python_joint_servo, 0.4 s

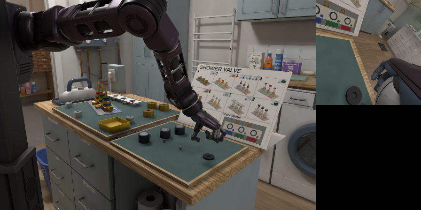R joints 72 128 -124 105 -145 45 -62, 28 -621 55, 0 1 -100, -22 -98 -1, 30, tips 13 10 91, 13 69 91, 6 37 62, -8 34 56, -18 33 50. Torso joints 712. Base. Camera -652 -417 372, 96 -6 -27, -7 -100 0
arm.servo_j([1.254, 2.240, -2.168, 1.827, -2.533, 0.784, -1.090])
arm.gripper.move(0.030)
arm.move_thumb(0.013, 0.010, 0.091)
arm.move_index(0.013, 0.069, 0.091)
arm.move_middle(0.006, 0.037, 0.062)
arm.move_ring(-0.008, 0.034, 0.056)
arm.move_little(-0.018, 0.033, 0.050)
torso.move(0.712)
base.move(0.000, 0.000, 0.000)

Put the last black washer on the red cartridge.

arm.servo_j([1.280, 2.231, -2.199, 1.802, -2.547, 0.776, -1.085])
arm.gripper.move(0.031)
